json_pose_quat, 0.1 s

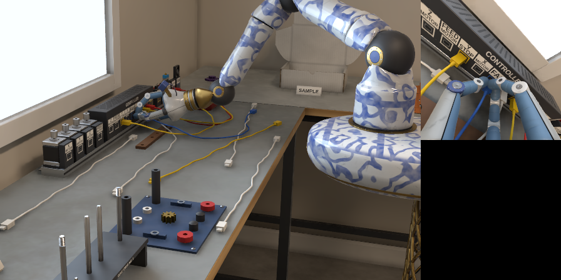R 729 -102 53, 95 9 -31, 14 -97 17, 4, tips 0 -13 145, 4 0 140, -5 13 144. Base. Camera 70 1492 527, 26 -92 -31, -96 -27 2
{"arm": {"position": [0.729, -0.102, 0.053], "rotation": [0.028, 0.801, 0.111, 0.588], "gripper": 0.004, "thumb": [0.000, -0.013, 0.145], "index": [0.004, 0.000, 0.140], "middle": [-0.005, 0.013, 0.144]}, "base": [0.000, 0.000, 0.000]}

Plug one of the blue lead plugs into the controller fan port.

{"arm": {"position": [0.738, -0.101, 0.055], "rotation": [0.026, 0.800, 0.115, 0.588], "gripper": 0.000, "thumb": [0.000, 0.000, 0.139], "index": [-0.003, -0.002, 0.136], "middle": [0.006, -0.003, 0.134]}}
